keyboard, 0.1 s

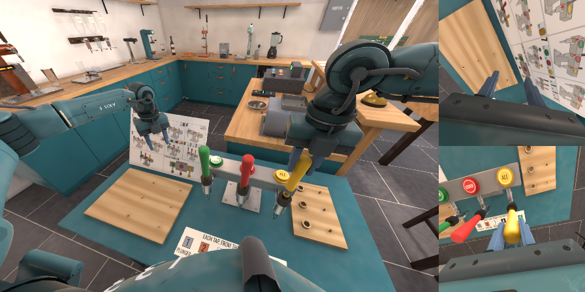R 187 256 227, 0 100 0, 96 0 -29, 28. L -248 381 466, 0 100 -1, 80 0 60, 54. Base. Head 11 40. Camera 592, 0 64 76, 100 0 0

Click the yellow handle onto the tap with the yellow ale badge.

R> f3 x28
